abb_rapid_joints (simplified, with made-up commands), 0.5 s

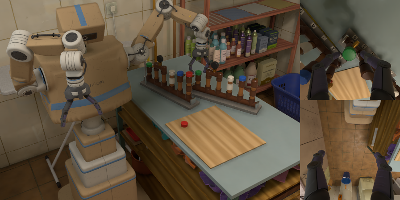R joints 149 3 -121 77 -84 60 60, 383 -143 1116, 0 0 -100, 0 100 0, 126, tips 0 -74 146, 0 74 147. L joints 38 136 -63 102 -67 32 -37, 60 650 948, -3 -2 -100, 32 95 -3, 52, tips 0 35 146, 0 -34 146. Torso joints 425. Base. Camera 1409 -399 1826, -75 40 -53, 49 87 -4
T_ROB_R: MoveAbsJ [148.9,3.1,-120.8,76.8,-84.4,60.0,60.3], v10, fine, tool0;
T_ROB_R: g_MoveTo 126.1;
T_ROB_R: Set_thumb [0.0,-74.4,146.1];
T_ROB_R: Set_index [0.0,73.6,146.7];
T_ROB_L: MoveAbsJ [38.1,136.3,-63.3,102.3,-67.0,32.4,-37.5], v10, fine, tool0;
T_ROB_L: g_MoveTo 52.1;
T_ROB_L: Set_thumb [0.0,34.6,146.0];
T_ROB_L: Set_index [0.0,-34.1,146.3];
Set_torso [424.7];
Set_base [0.0,0.0,0.0];

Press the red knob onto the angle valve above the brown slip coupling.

T_ROB_R: MoveAbsJ [148.9,3.1,-120.9,76.8,-84.4,60.0,60.2], v10, fine, tool0;
T_ROB_L: MoveAbsJ [27.8,144.5,-49.2,99.3,-73.1,44.5,-41.2], v200, fine, tool0;
T_ROB_L: Set_thumb [0.0,34.8,145.2];
Set_base [-0.1,0.0,0.0];
